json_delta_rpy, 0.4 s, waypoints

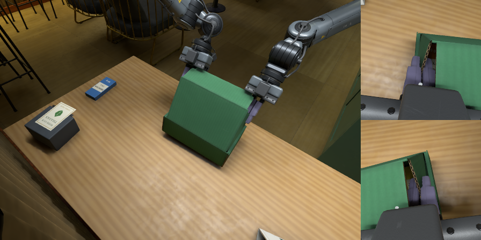R 289 -89 182, 66 3 -75, -2 -100 -5, 7. L 287 142 175, 65 -5 -75, -6 -100 2, 6. Base. Camera 775 205 678, -55 -34 -77, -57 82 5

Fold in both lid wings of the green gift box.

{"right": {"position": {"x": -25.1, "y": -8.9, "z": -22.8}, "rotation": {"roll": -2.1, "pitch": -8.7, "yaw": -6.5}, "grip": 0.00}, "left": {"position": {"x": -15.6, "y": -16.8, "z": -13.7}, "rotation": {"roll": -1.2, "pitch": -9.0, "yaw": 5.6}, "grip": 0.00}, "base": {"forward": -0.2, "left": -0.2, "turn_left": 0.0}}
